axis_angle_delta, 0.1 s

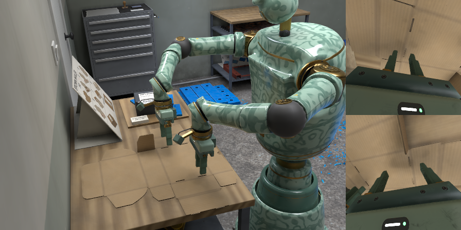R 535 -30 53, 2 18 -98, 1 -98 -18, 86. L 468 182 47, 4 -1 -100, 0 -100 1, 32. Base. Camera 758 1082 736, -20 -87 -46, -97 25 -6

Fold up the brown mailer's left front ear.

right position: -1.5 1.9 -0.8; rotation: -0.97 -0.25 0.00 4.6; gripper: 9.6
left position: -2.8 4.2 -0.1; rotation: 0.07 1.00 0.00 1.6; gripper: 0.8
base: 0.0 0.0 0.0
